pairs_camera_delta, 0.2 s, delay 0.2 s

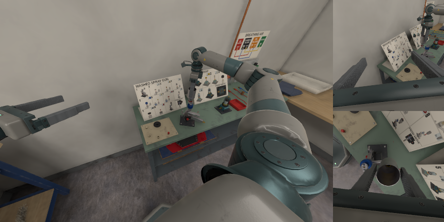R 185 -134 811, -1 73 68, 35 -63 69, 67. L -346 -31 404, 36 -40 84, 93 20 -30, 128. Camera 689, 0 -73 -68

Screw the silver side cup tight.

R: position x=+0 y=-1 z=-1 rotation rx=+0.4 ry=-44.8 rz=-41.6 | L: position x=+0 y=+0 z=+0 rotation rx=+0.1 ry=+0.0 rz=+0.0
